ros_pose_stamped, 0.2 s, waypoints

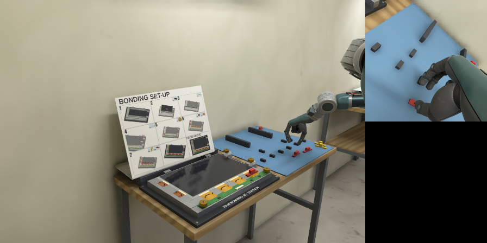R 124 -429 85, 1 0 -100, 67 -74 1, 27, tips 15 26 124, 23 68 125, 6 68 125, -10 40 66, -22 40 59. Base. Camera 693 796 565, -5 -95 -30, -100 5 1
pose: {position: {x: 0.1245, y: -0.4294, z: 0.0847}, orientation: {x: 0.933, y: 0.360, z: 0.002, w: 0.003}}
gripper: {position: 0.0266}
thumb: {thumb_x: 0.0150, thumb_y: 0.0261, thumb_z: 0.1243}
index: {index_x: 0.0234, index_y: 0.0678, index_z: 0.1254}
middle: {middle_x: 0.0063, middle_y: 0.0676, middle_z: 0.1249}
ring: {ring_x: -0.0097, ring_y: 0.0401, ring_z: 0.0661}
little: {little_x: -0.0218, little_y: 0.0395, little_z: 0.0593}
base: {forward: 0.0000, left: 0.0000, turn_left: 0.000}

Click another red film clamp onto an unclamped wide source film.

pose: {position: {x: 0.0857, y: -0.4622, z: 0.0659}, orientation: {x: 0.930, y: 0.367, z: 0.004, w: 0.004}}
thumb: {thumb_x: 0.0151, thumb_y: 0.0261, thumb_z: 0.1243}
index: {index_x: 0.0233, index_y: 0.0676, index_z: 0.1250}
middle: {middle_x: 0.0067, middle_y: 0.0671, middle_z: 0.1246}
ring: {ring_x: -0.0097, ring_y: 0.0402, ring_z: 0.0654}
little: {little_x: -0.0217, little_y: 0.0395, little_z: 0.0594}
base: {forward: 0.0003, left: 0.0000, turn_left: 0.000}
